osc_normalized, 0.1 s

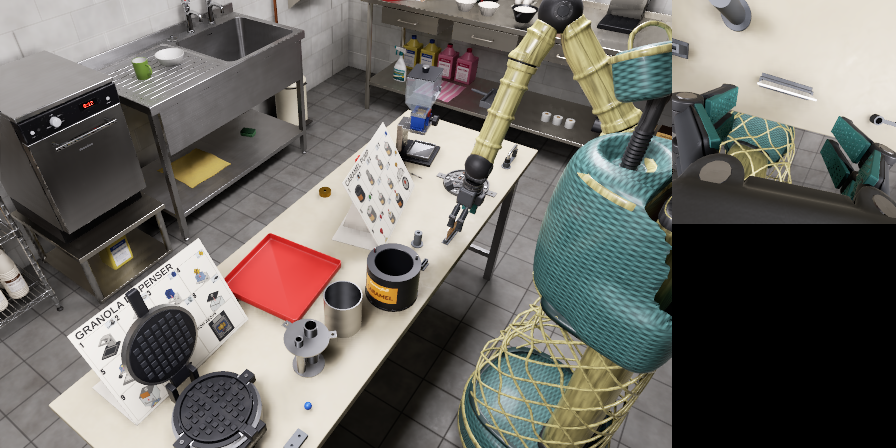R 462 57 920, 9 3 -100, 23 -97 -1, 104. Base. Camera -278 1268 2077, 57 -49 -66, -66 -75 -1

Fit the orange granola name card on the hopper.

[0.006, 0.003, -0.026, 0.000, 0.000, 0.000, -0.85, 0.000, 0.000, 0.000]
